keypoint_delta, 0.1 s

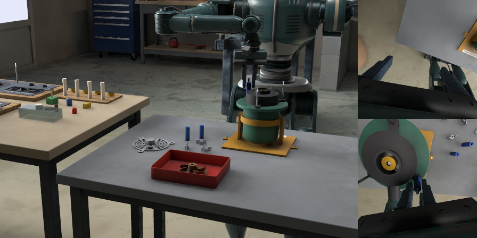R 245 399 1728, 0 100 0, -100 0 6, 21. L 684 289 1665, 0 100 0, -97 0 24, 110. Base. Camera 599, 0 29 96, 100 0 0

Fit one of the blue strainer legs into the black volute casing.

R500500500516500499484500501 B500500500
